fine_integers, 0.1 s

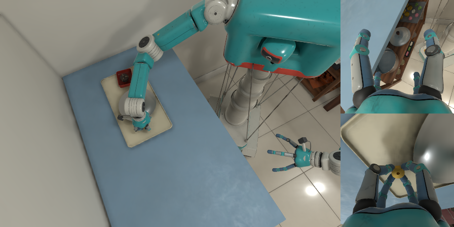R 442 -509 33, -1 0 -100, -87 50 0, 20, tips 0 -17 123, 20 0 123, 0 16 122, -14 0 122. L 438 94 67, -14 -78 -61, -95 -7 31, 126, tips 0 73 123, 73 0 123, 0 -73 123, -73 0 123. Base. Camera 749 -242 965, -39 -16 -91, -25 97 -6
44154,-50923,3347,15662,-27161,-32,2000,0,-1694,12268,2023,0,12281,0,1646,12233,-1432,0,12206,43841,9447,6723,17816,-14211,5339,12610,0,7273,12311,7281,0,12307,0,-7281,12307,-7280,0,12308,0,0,0

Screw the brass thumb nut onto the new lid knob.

43495,-51394,7376,16694,-26547,-29,533,0,-459,11658,48,0,11214,0,-138,11289,233,0,11273,43815,9446,6745,17817,-14219,5349,12610,0,7274,12311,7282,0,12307,0,-7282,12307,-7282,0,12307,0,-2,1
